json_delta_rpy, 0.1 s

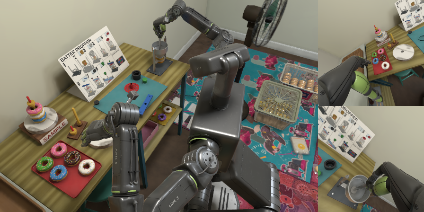R 444 -571 1034, 5 -3 -100, 98 -22 5, 0, tips 13 36 124, 21 44 123, 5 55 127, -12 47 122, -28 49 110. L 374 254 1115, 0 0 -100, -100 0 0, 96, tips 15 12 123, 21 -106 124, 4 -106 125, -13 -107 122, -28 -104 102. Base. Camera 51 626 1791, 22 -64 -74, -95 -30 -1

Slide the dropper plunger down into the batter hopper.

{"right": {"position": {"x": 0.1, "y": 0.0, "z": -6.9}, "index": {"index_x": -0.3, "index_y": -0.9, "index_z": -0.3}}}
